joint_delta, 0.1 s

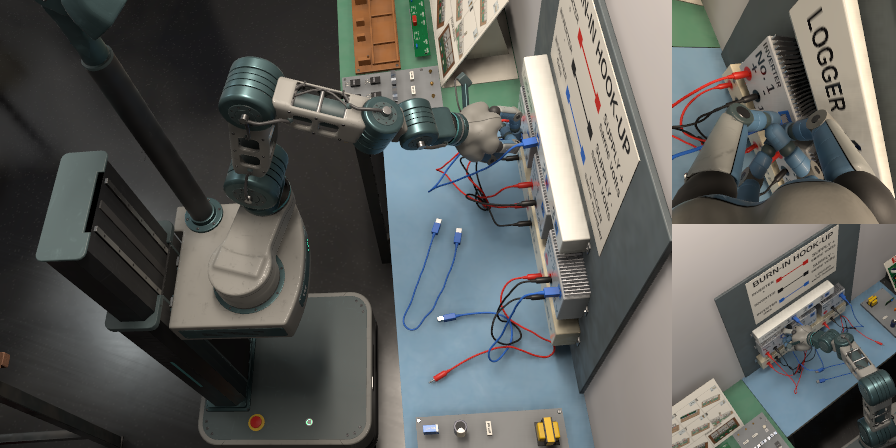R joints -74 83 6 111 -25 14 62, 625 207 256, 73 28 -63, 49 -85 19, 0, tips 0 -19 156, 0 0 146, 0 -16 132, -11 0 153. Torso joints 528. Base. Camera 469 -580 1377, -15 48 -87, 99 3 -16

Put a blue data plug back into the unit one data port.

R505497506495492499503500t500529482i482500485m500504507r533500474 B500500500
